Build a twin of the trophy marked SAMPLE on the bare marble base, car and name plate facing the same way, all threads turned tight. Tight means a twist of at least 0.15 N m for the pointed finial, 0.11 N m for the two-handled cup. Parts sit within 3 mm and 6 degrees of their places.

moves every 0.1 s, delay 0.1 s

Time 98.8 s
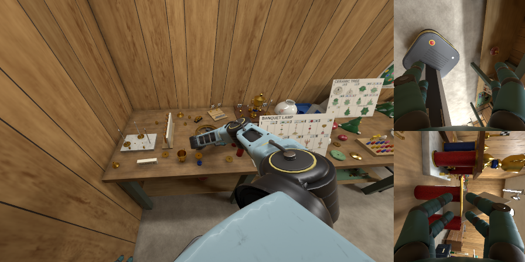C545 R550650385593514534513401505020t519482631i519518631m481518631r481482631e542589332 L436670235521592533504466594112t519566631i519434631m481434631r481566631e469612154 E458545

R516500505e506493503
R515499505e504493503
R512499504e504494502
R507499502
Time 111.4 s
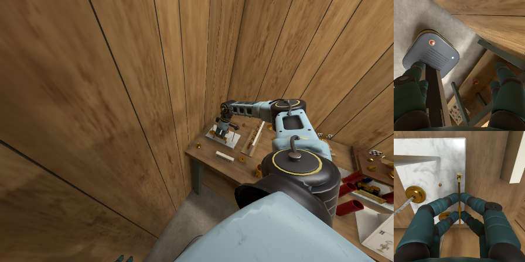C545 R538658395494600504445500416000t519493630i519507631m481507631r481494631e572569331 L436670235521592533504466594112t519566631i519434631m481434631r481566631e468612154 E458545

R501502498
R501502498
hold
R501501498
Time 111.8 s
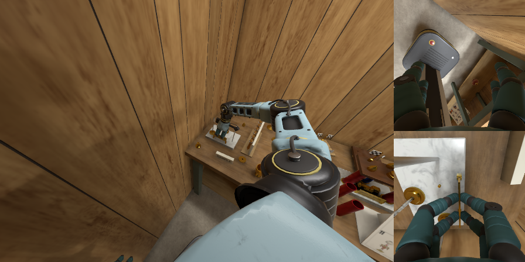C545 R538660395494600504445500416000t519493630i519507631m481507631r481494631e572570331 L436670235521592533504466594112t519566631i519434631m481434631r481566631e468612154 E458545

R501502498
R500503499
R500504499
R500504499499500499500
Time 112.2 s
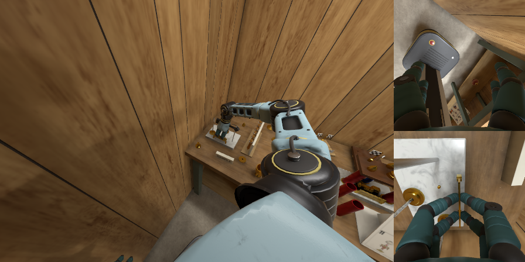C545 R539660395494600504445500416000t519493630i519507631m481507631r481494631e572570331 L436670235521592533504466594112t519566631i519434631m481434631r481566631e468612154 E458545

R499504499498501498500
R499505499498501497500
R499506500498500497500
R499505500498500497500
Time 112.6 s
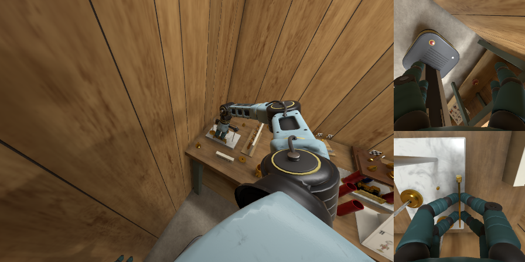C545 R538662395496600502445499417000t518493630i519507631m481507631r481494631e569571332 L436670235521592533504466594112t519566631i519434631m481434631r481566631e468612154 E458545

R499505499
R499505499
R499504499
R500502499
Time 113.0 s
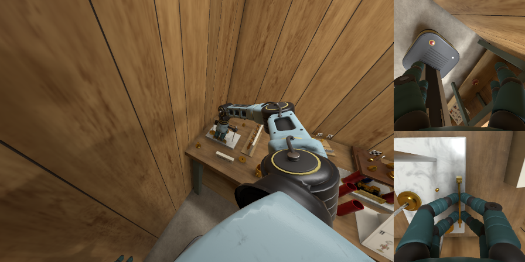C545 R538664395498600500445499417000t518493630i519507631m481507631r481494631e567573333 L436670235521592533504466594112t519566631i519434631m481434631r481566631e468612154 E458545

R500499499
hold
Rr500516492
hold
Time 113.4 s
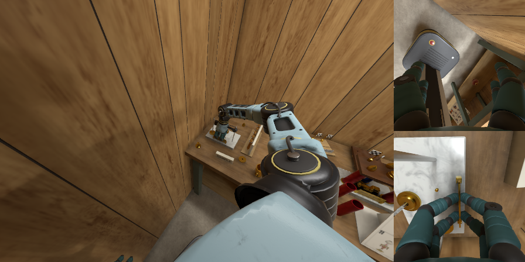C545 R538664395498600500445499417000t518493630i519507631m481507631r481494631e566573333 L436670235521592533504466594112t519566631i519434631m481434631r481566631e468612154 E458545

hold
hold
Rt500505498i500491496m500491496r500509496
Rt500501500i500499500m500499500r500501500
Rt500498500i500502500m500502500r500498500
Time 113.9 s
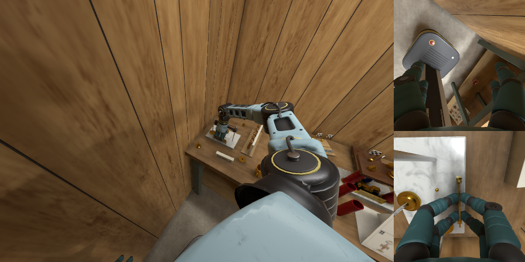C545 R538664395498600500445499417000t518493630i519507631m481508631r481494631e566573333 L436670235521592533504466594112t519566631i519434631m481434631r481566631e468612154 E458545

Rt500496500i500504500m500504500r500496500
Rt500490500i500509499m500510499r500490499
Rt500481500i500518499m500518499r500481499
Rt500486501i500514500m500514500r500485500
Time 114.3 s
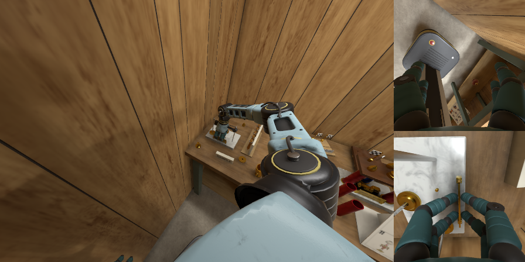C545 R538664395498600500445499417007t518488630i519512631m481512631r481489631e566573333 L436670235521592533504466594112t519566631i519434631m481434631r481566631e468612154 E458545

hold
Rm500503500
hold
R500496499
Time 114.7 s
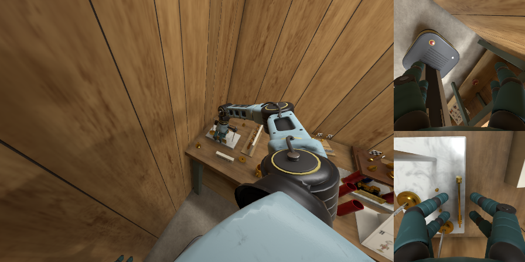C545 R538664395498600500445499417035t518474631i519525631m481526631r481475631e567573333 L436670235521592533504466594112t519566631i519434631m481434631r481566631e468612154 E458545

R500492499
R500482499
R499470499
R498457500501501501500
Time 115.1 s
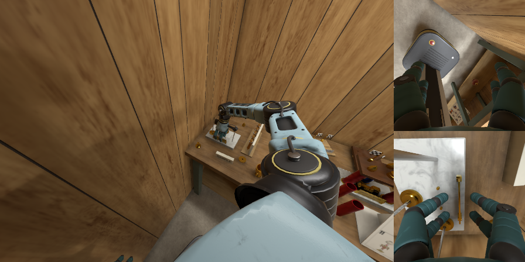C545 R538661395498600500445499417035t518474631i519525631m481526631r481474631e568572333 L436670235521592533504466594112t519566631i519434631m481434631r481566631e468612154 E458545

R495447501502503502500
R492441502503504503500
R490439503503505504500
R489440504503505505500
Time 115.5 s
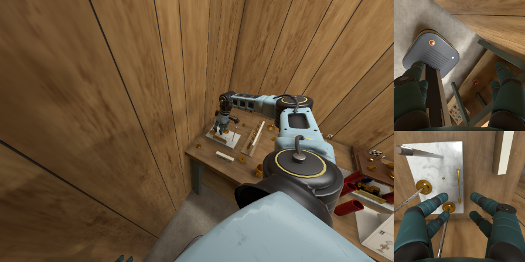C545 R536644396496600503442500418035t518474631i519526631m481526631r481474631e574566331 L436670235521592533504466594112t519566631i519434631m481434631r481566631e468612154 E458545

R489445504503505505500
R491454503502505504500
R493466502502504503500
R496478501
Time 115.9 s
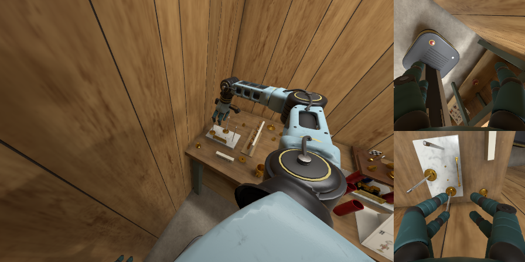C545 R533627398491599507437500422035t518474631i519526631m481526631r481474631e577562329 L436670235521592533504466594112t519566631i519434631m481434631r481566631e468612154 E458545

R498488500
hold
hold
hold
